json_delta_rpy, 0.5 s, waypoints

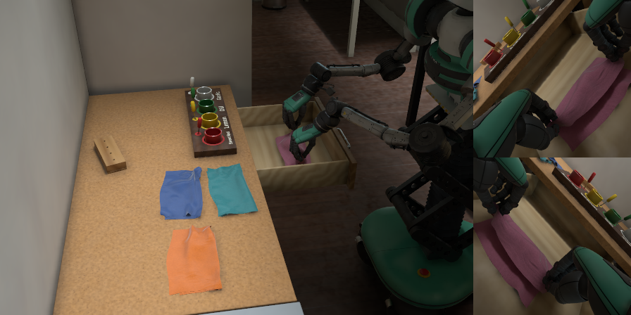R 517 -202 737, 0 0 -100, 96 28 0, 0, tips 15 44 123, 23 49 125, 4 48 126, -12 47 122, -28 49 109. L 532 -18 738, -1 1 -100, -94 35 1, 0, tips 15 -43 122, 21 -55 125, 4 -53 125, -12 -49 121, -27 -51 109. Base. Camera 949 1468 1763, -11 -82 -56, -99 14 -1

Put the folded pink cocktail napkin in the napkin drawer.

{"right": {"position": {"x": -13.6, "y": 0.1, "z": -11.0}, "rotation": {"roll": 0.0, "pitch": 2.7, "yaw": 0.0}, "thumb": {"thumb_x": 2.7, "thumb_y": 17.2, "thumb_z": -7.9}, "index": {"index_x": -3.3, "index_y": -11.7, "index_z": -5.2}, "middle": {"middle_x": 0.4, "middle_y": -7.2, "middle_z": -4.1}, "ring": {"ring_x": 0.0, "ring_y": 0.4, "ring_z": 0.0}, "little": {"little_x": -0.1, "little_y": -0.1, "little_z": 0.0}}, "left": {"position": {"x": -12.4, "y": 0.1, "z": -11.8}, "rotation": {"roll": 0.0, "pitch": 2.8, "yaw": 0.6}, "thumb": {"thumb_x": 2.6, "thumb_y": -12.8, "thumb_z": -5.0}, "index": {"index_x": -0.5, "index_y": 11.0, "index_z": -4.1}, "middle": {"middle_x": 0.8, "middle_y": 3.4, "middle_z": -1.3}, "ring": {"ring_x": 0.0, "ring_y": 0.1, "ring_z": 0.0}, "little": {"little_x": 0.1, "little_y": 0.0, "little_z": 0.0}}}
